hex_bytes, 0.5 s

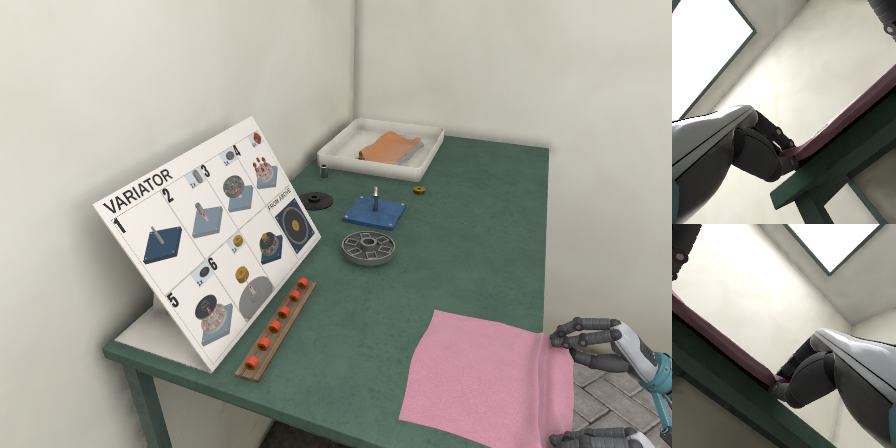R 356 547 563, -90 24 36, -22 -97 9, 0, tips 15 33 124, 18 46 124, 5 45 125. L 282 547 376, -91 24 35, 22 97 -9, 0, tips 15 -36 123, 25 -46 124, 4 -44 124. Base. Camera 565, 0 50 86, 100 0 0

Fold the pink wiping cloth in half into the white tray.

801B0D810A0E8167F2FFF8008008008008008008008008008074F68065F77FC801FF5800800800800800800800800800800800800
